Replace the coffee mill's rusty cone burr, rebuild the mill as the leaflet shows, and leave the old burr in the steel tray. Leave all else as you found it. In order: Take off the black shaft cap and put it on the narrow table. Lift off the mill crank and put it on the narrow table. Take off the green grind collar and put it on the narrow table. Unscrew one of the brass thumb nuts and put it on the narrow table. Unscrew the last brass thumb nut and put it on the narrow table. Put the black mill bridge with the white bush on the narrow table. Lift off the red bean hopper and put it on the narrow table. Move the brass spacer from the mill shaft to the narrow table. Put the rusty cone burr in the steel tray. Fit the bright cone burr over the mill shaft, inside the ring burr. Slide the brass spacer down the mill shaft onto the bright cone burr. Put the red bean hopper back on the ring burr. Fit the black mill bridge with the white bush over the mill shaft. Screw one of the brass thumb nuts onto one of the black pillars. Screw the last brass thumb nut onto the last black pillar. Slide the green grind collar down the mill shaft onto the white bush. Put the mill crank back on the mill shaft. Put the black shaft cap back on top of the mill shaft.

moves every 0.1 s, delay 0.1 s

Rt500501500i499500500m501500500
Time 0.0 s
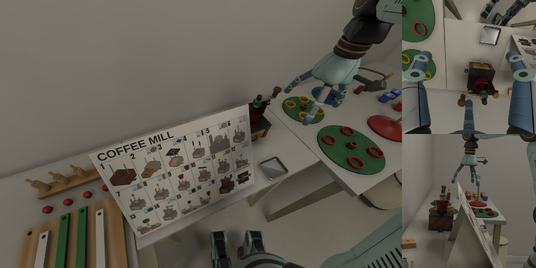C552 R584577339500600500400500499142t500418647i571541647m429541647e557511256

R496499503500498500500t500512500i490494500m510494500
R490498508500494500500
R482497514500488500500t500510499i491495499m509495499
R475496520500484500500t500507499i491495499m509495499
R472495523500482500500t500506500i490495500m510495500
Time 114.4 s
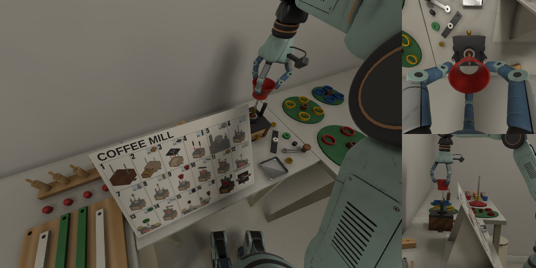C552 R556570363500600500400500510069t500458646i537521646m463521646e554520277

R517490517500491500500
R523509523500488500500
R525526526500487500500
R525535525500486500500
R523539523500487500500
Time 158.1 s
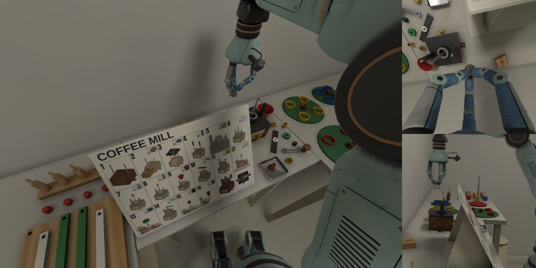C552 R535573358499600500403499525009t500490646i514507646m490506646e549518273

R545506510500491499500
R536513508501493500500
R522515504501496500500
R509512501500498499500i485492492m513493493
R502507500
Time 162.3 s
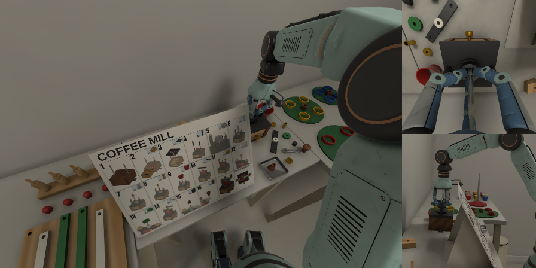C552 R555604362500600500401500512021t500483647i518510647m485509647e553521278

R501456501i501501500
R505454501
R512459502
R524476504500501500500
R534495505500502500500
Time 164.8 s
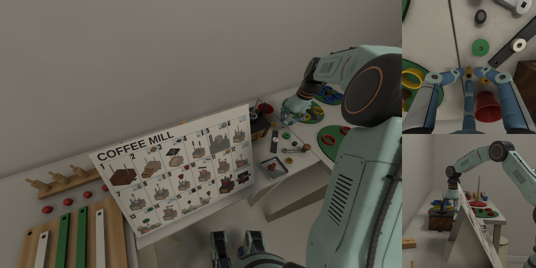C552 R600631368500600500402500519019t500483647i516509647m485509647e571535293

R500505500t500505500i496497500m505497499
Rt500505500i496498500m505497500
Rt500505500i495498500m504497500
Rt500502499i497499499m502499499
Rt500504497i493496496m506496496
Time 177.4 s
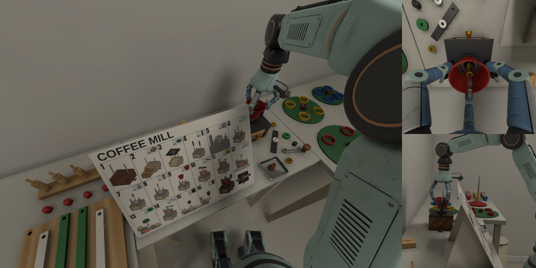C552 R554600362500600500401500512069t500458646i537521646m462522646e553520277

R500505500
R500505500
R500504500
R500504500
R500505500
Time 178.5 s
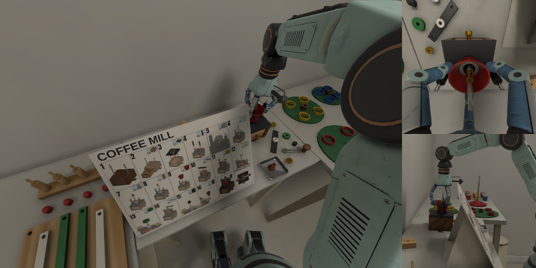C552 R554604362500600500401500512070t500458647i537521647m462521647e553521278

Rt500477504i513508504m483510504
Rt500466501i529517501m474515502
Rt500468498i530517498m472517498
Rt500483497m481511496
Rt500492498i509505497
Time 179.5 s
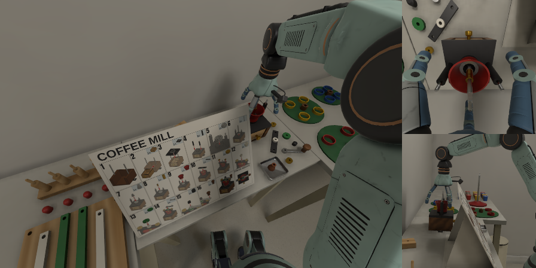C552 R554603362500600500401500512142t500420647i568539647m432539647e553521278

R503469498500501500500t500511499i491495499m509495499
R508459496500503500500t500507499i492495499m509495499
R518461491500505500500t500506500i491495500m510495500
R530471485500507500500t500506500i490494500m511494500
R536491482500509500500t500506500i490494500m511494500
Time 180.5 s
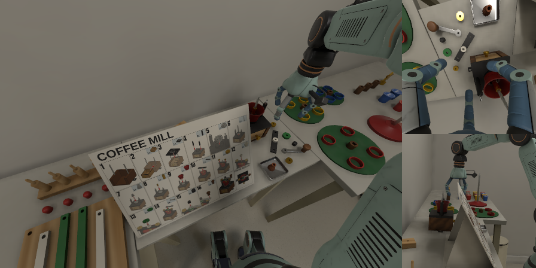C552 R579601349500600500406500533074t500448646i536521644m465520642e559516268

R511549494500503500500t500510498i489494489m511494490
R507550495500502500500t500512492i490494492m509495494
R505548496t500512489i497498496m503498498
R503542498t500512489i497498499m503498500
R501532499t500510493i497499500m502499500
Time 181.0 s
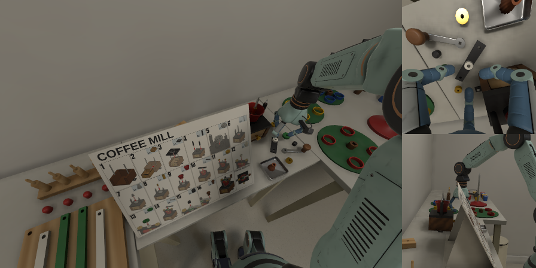C552 R583627347500600500407500536044t500466636i525514632m476514633e562520276

R500522500t500508497
R500511500t500498503i498499499m503498499
R500505499t500497502i495497497m506497497
Rt500499499i500499500m499500500
Rt500503497i501500501m498501501
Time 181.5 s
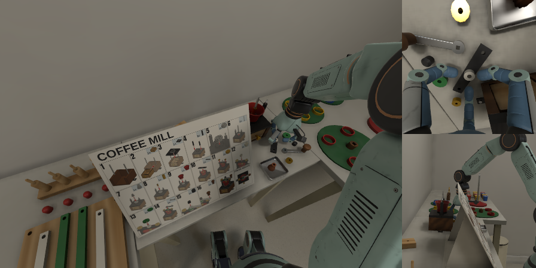C552 R583633347500600500407500536035t500470634i521512631m480512632e562522279

R500500501t500505498
hold
hold
R500504500t500505500i496498500m504498500
R500507500t500505500
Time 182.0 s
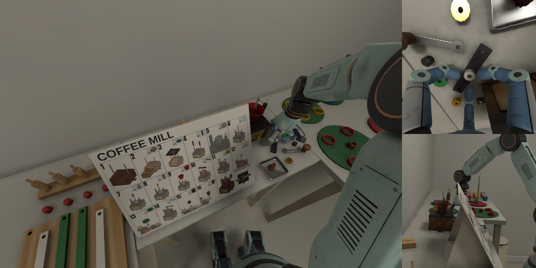C552 R583635347500600500407500536031t500477633i521512632m480512633e563522279

R499508500i496498500m504497500
R499506500t500503500i496498500m504497500
Rt500503500i496498500m504497500
Rt500503500i496498500m505498500
Rt500504500i496498500m505498500
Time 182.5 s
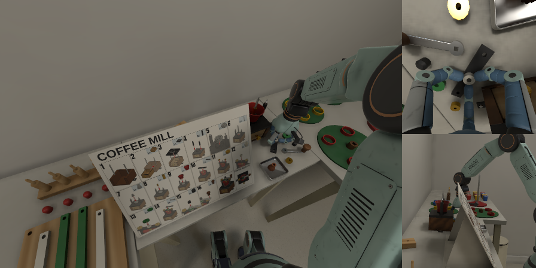C552 R583637347500600500407500536019t500482633i515509633m486508633e563523280

Rt500504500i499500500m505498500
Rt500500499i498499498m502499498
Rt500502497i495497496m505497496
Ri494496496
Ri495497497
hold
R500497500
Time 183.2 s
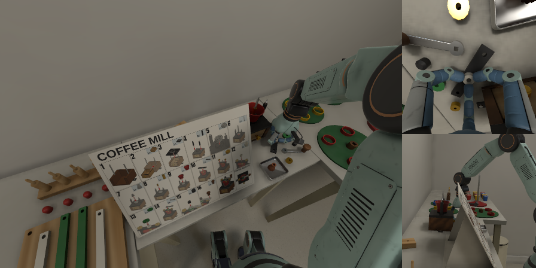C552 R583637347500600500407500536017t500482632i514508632m487507632e563523280

R500489500
R500479501m505498497
R497466502500503500500
R493456504500506500500t500503498i495497497m505498496
R488451506500509500500t500504498i494497497m506497496
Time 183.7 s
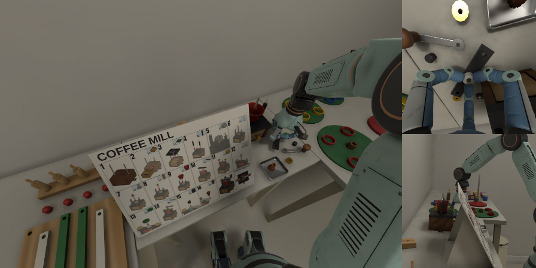C552 R582625348500600500408500539017t500482632i514508632m487507632e561519274

R484452509500513500500i493497496m506497496
R481455510499515500500
R480458511499516500500
R479462512500517500500
R479465512500518500500
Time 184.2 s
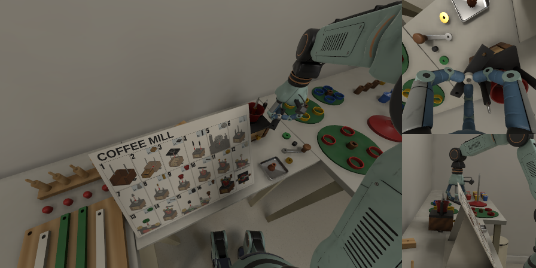C552 R571598354500600500424500564016t500483632i514508632m487507632e557517270

R479469512500518501500
R479473512500517501500
R478476511500517500500
R479481511500517500500
R481490510500515500500
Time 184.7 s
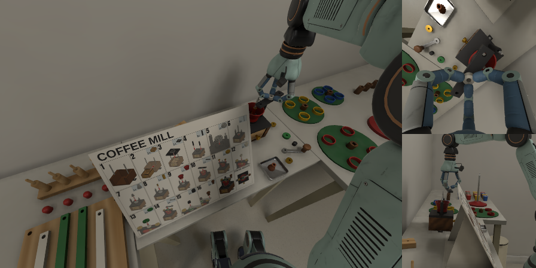C552 R560584359500600500446500584016t500483632i514508632m487507632e554518273

R484498508500512500500
R490505505500508500500
R496509503500504501500
R499507501
R500503500
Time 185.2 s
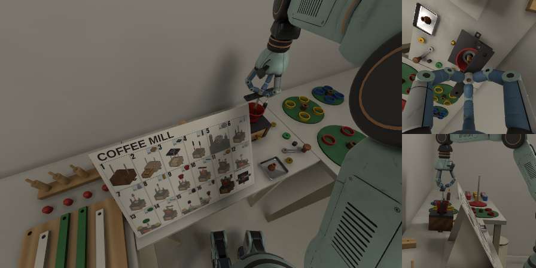C552 R554586362500600500461500592016t500483632i514508632m487507632e553520276

hold
hold
hold
R500501500500498500500
R500502500500497500500
R500503500
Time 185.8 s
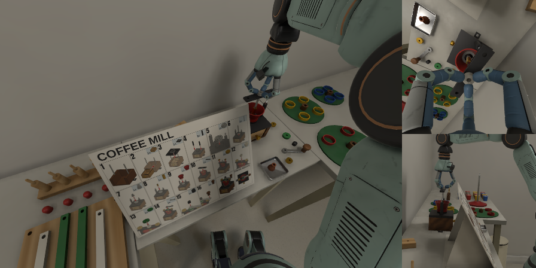C552 R554586362500600500459500591016t500483632i514508632m487507632e553520276

R500504500
R500505500i494496496
R500505500
R500505500
R500505500
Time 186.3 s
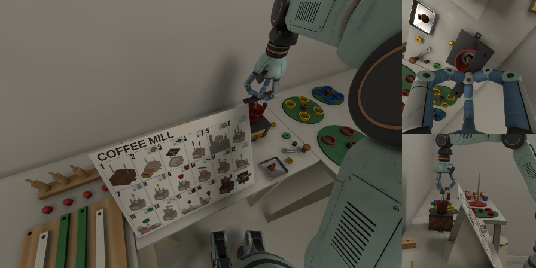C552 R554589362500600500458500591016t500483632i514508632m487507632e553520276

R500505500
R500505500
R500505500
R500505500
R500505499
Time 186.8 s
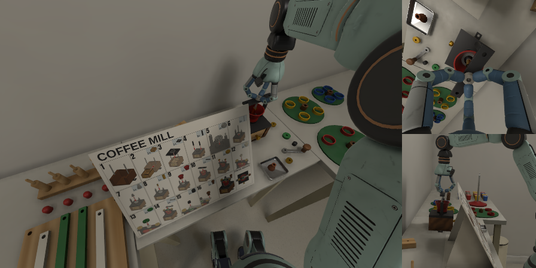C552 R554591362500600500458500591016t500483632i514508632m487507632e553520276

R500506499
R500505500
R500505501
R500505500
R500505500
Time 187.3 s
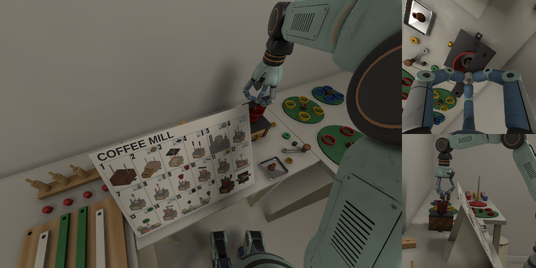C552 R554595362500600500458500591016t500483632i514508632m487507632e553520276

R500505500
R500506500
R500505500
R500505500
R500505500
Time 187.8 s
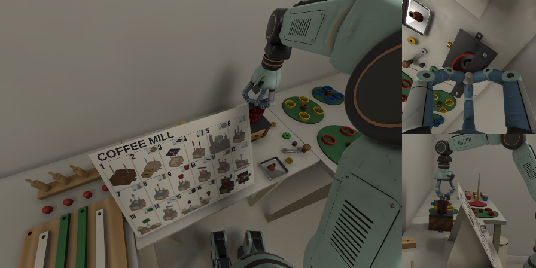C552 R554598362500600500458500591016t500483632i514508632m487507632e553520277

R500505500
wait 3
R500501500t500502499i497498498m503499498
Rt500499500i499500500m501500500
Rt500498500i502501500m498501500
R500500500t500496500i504502500m496502500
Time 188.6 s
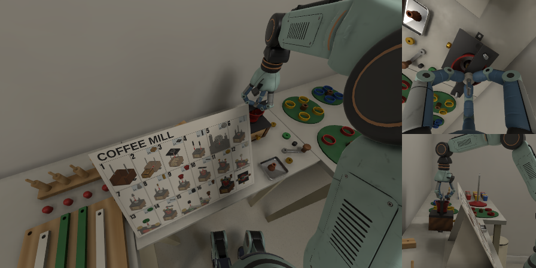C552 R554599362500600500458500591018t500481632i515508632m486507632e553520277

R500493500
R500486500t500498500m497502500
R500486500i501501500m498502500
R500489500
R500494500t500500501i501501501
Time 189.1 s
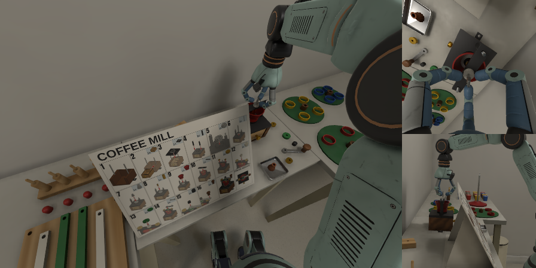C552 R554594362500600500458500591026t500478632i518510632m482510632e553520276

R500498500
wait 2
Rt500498502i502501502m497502503
Rt500485510i513508510m486508511
Rt500464516i532519516m468519517
Rt500449511i544526511m456526511
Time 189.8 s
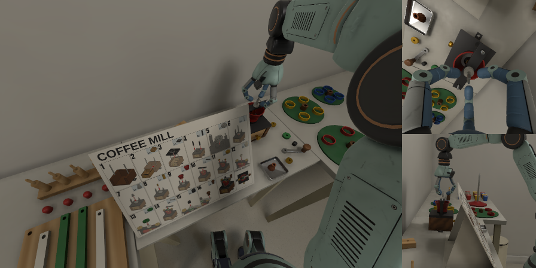C552 R554593362500600500458500591059t500462644i532518644m468518644e553520276

Rt500458503i539522503m461523503
Rt500474498i523513498
hold
Ri503502499
hold
R501495500t500513500i490494500m510494500
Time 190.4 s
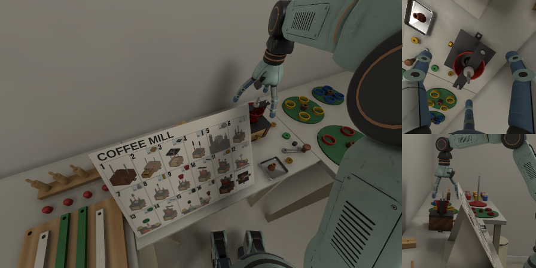C552 R554593362500600500458500591142t500418647i571541647m429541647e553520276

R502486501t500512500
R508476502500501500500t500510499i491495499m508495499
R518469505500503500500t500506499i491495499m508495499
R530474508500505500500t500506499i491495499m509495499
R541488511500507500500t500506500i490494500m510495500
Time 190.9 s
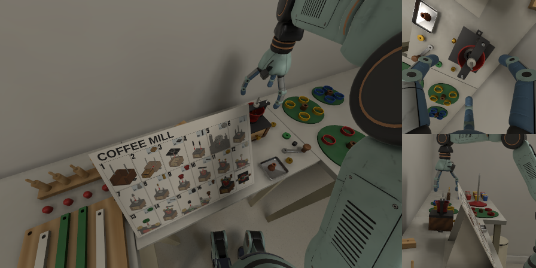C552 R562581364500600500462500593113t500434647i555532646m444532647e556521278

R544505511500508500500t500506500i489494500m510494500
R541520510500508499500t500507500i489494500m510494500
R535531509500506499500t500508500i489494500m510494500
R528538507500505500500t500508500i489494500m510494500
R522543505500504500500t500508500i490494500m510494500
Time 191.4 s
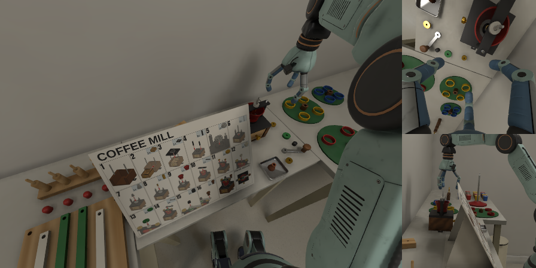C552 R581590369499600500473500596086t500443647i541524646m458525647e563527285

R515546504500503499500t500509500i490494500m510494500
R510548502t500510500i490494500m511494500
R506549501t500512500i490494500m511494500
R503547500t500512500i496498500m505497500
R501545500t500512500i496498500m505497500
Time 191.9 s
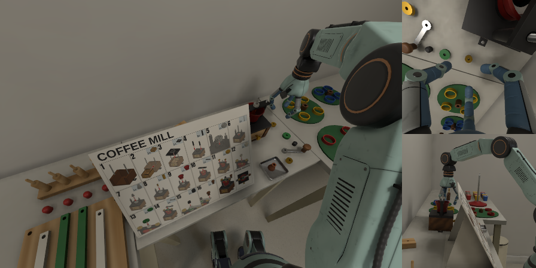C552 R588616371500600499477501597052t500459647i526515647m473516647e566532291

R500536500t500512500
R499524500501501500500t500502499i494497498m506496498
R499513499t500504500i499499500m501499500
R500505499t500503499i497498499m503498499
R500502500t500507498i495497498m506497498
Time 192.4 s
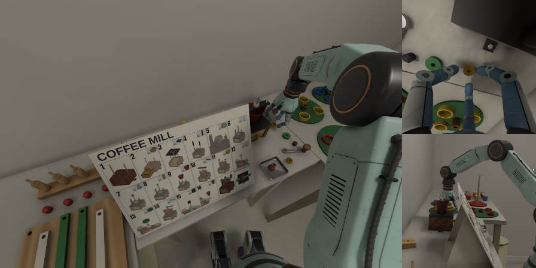C552 R588631371500600500478500597037t500471646i522513646m478513646e567535293

Rt500501500i499500500m501500500
Ri503502501m497502501
hold
hold
R500504500t500504501i497498501m503498501
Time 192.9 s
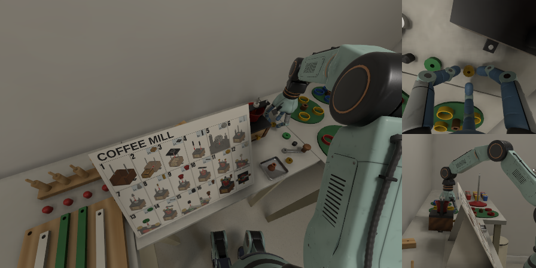C552 R588631371500600500478500597037t500473646i523513646m477513646e567535293

R499509499m504498500
R499510499t500505500m504497500
R500507500t500506500i495497500m505497500
R500504500t500506500i495497500
Rt500505500i495497500m505497500
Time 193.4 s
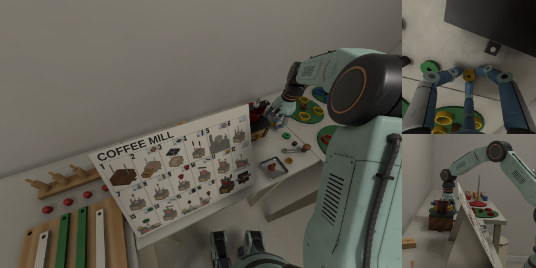C552 R588635371500600500478500597025t500480647i518511647m482510647e567536295

Rt500506500i495497500m505497500
Rt500503498i496498498m504498498
Rt500507496i491495495m509495495
R500500500t500510495i486492492m513492492
R500499500t500511495i486492492m514492492
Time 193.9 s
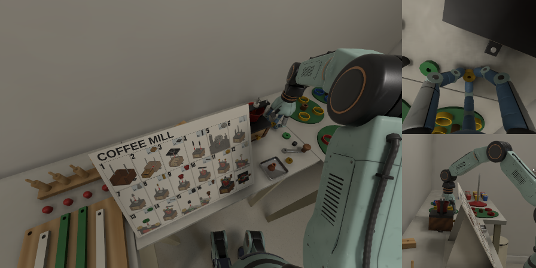C552 R588635370500600500478500597019t500482646i515509647m485509647e567536294

R500496500
R500488500m513492493
R500477500i488492493
R500464500
R500453500500498500500
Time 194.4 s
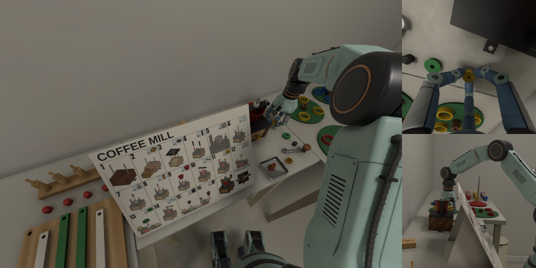C552 R588627370500600500478500597018t500483646i514509646m485509646e566533292

R497449500500489500500
R493450500499477500500
R488457499499465500500
R486465498500456500500
R485473498500452500500
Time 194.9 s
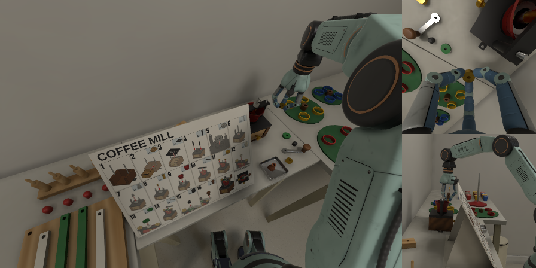C552 R583600370500600500433500574018t500483646i515509646m485509646e563527286

R485478498500451500500
R484482498500451500500
R484484498500451501500
R485487497499452501500
R485490498500451500500
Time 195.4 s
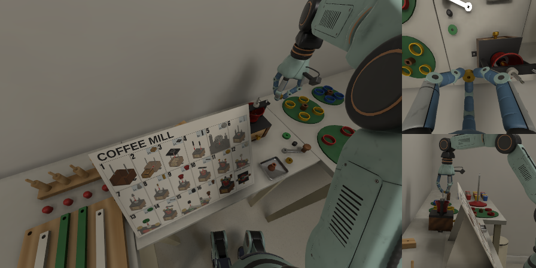C552 R575591369500600500400500501018t500483646i515509646m485509646e560525283

R485493498500451500500
R484495497500452500500t500511495i488491493m512492493
R486499498500457500500
R489503498500465501500
R493507499500476501500
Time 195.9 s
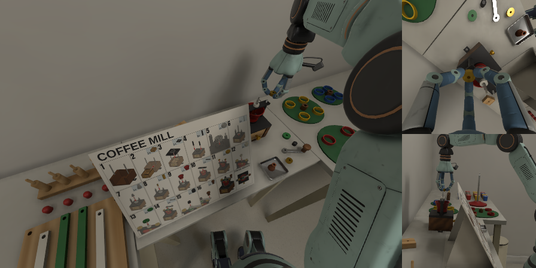C552 R567588367500600500434500425018t500483647i515509646m485508646e557523281

R496509500500487500500
R498507500500495500500
hold
hold
hold
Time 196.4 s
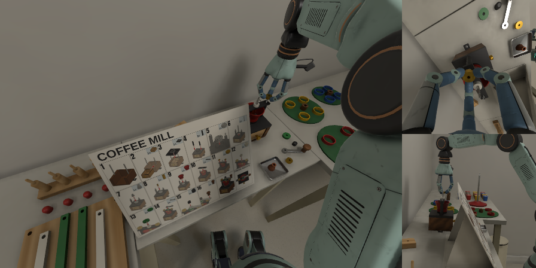C552 R566591367500600500448500414018t500483647i515509646m485508646e557523281

R500501500
R500501499
R500502499
R500503499
R500504499
R500504500
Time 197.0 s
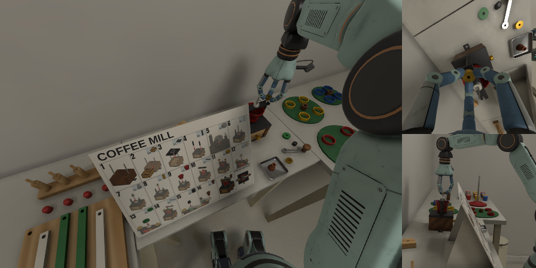C552 R566593367500600500448500414018t500483647i515509646m485508646e557523281

R500504500
R500504500
R500503500
hold
hold
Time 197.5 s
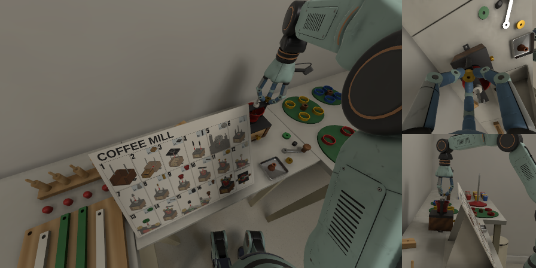C552 R566595367500600500448500414018t500483646i515509646m485509646e557523281

R501500500499505503500t500512494i487490492m513490492
R501500500497513506500t500513494i486489492m514490492
R501500500495527507500
R501500500493540506500i486489491m515490491
R501500500493548502500
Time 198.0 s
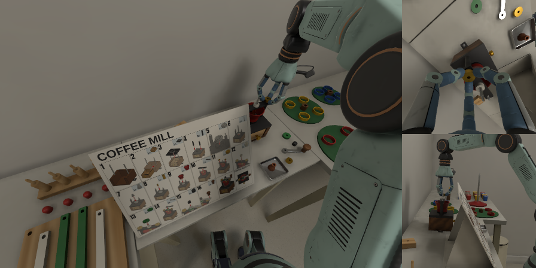C552 R566595367490599496420489440018t500483646i515508646m485509646e559525284

R501500499494552499500
R500500499494553498500
R500500499493553498500
R500500499493553497500
R500500499493553497500
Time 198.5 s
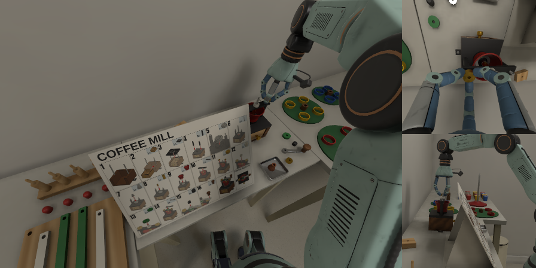C552 R566595367489599495407491536018t500483646i515508647m485509646e559526284

R500500499494553498500i485490491m514488492
R500500499494553498500
R500500499493553497500
R500500499493554497500
R500500499494554497500
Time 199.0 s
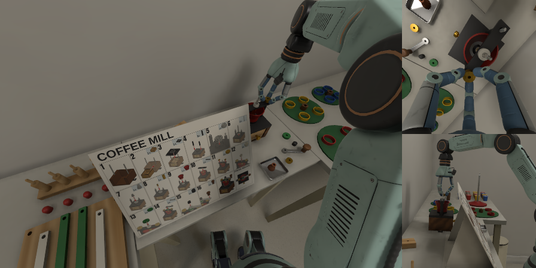C552 R566595367489599495470501595018t500483646i516508647m486509646e560526284

R500500498494554498500
R499500499493553498500i484491490m512489492
R499500499493553498500
R499500499494553497500
R499499499494553497500
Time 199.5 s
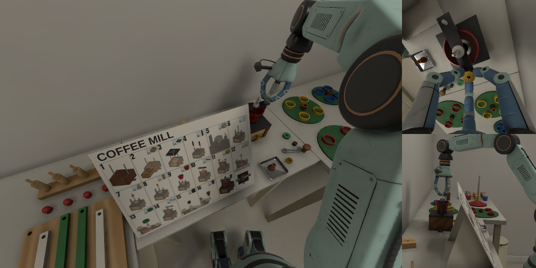C552 R566595367489599495565511575018t500482647i515508646m486508645e559526284

R499499499494554498500
R499500499494554498500
R499499499493553497500
R499499499493552497500t500515493i485491493m512489493
R499499500494553497500
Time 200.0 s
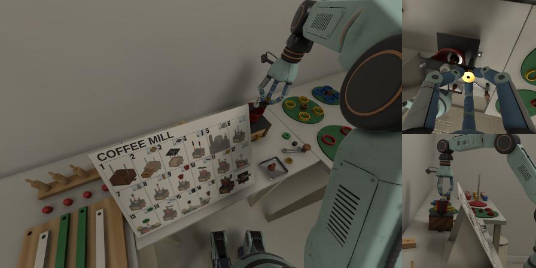C552 R566595367489599495596509474018t500482647i515508645m485508646e560526284

R499499500494553497500
R499500499494553498500
R499500499494554498500
R499500500493554497500
R499500500494549497500
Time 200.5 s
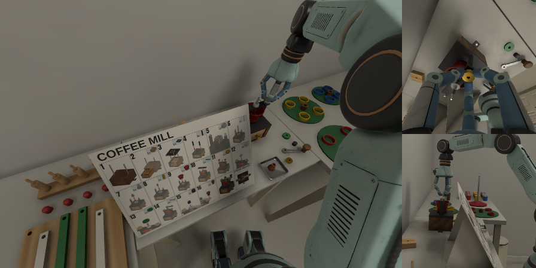C552 R566595367489599495529499404018t500483647i514508646m484508647e559526284

R500500500496531499500
Rt500514493i487489492m514488491
hold
R499500500500500500500
hold
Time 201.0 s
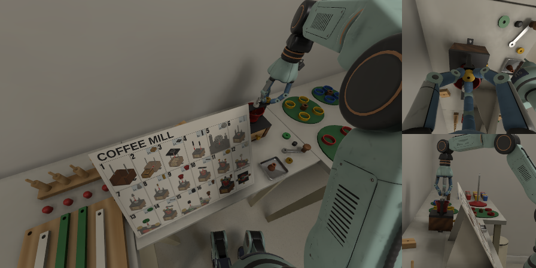C552 R566595367488599495501495400018t500483646i514509646m484508647e560526284

hold
R500500499500499500500t500510495i490492494m511491493
R500499499500496500500t500504498i497497498m504497498
R499499500501485501500t500499500i501501500m499501500
R499498500503472502500t500498500i503502500m497502500
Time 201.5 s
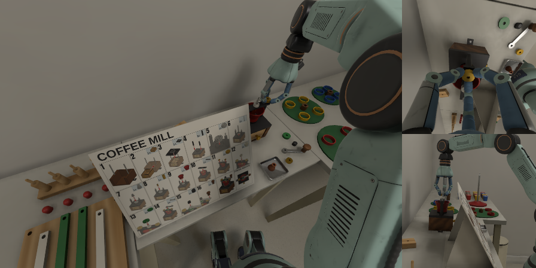C552 R566595367489599495512496401020t500481647i515509646m484508647e559526284

R500498500505458503500t500497500i503502500m496502500
R500499500506448503500m497502500
R500500500507444503500
R500500500507444503500i501500500
R500500500507444503500i501500500m500501500
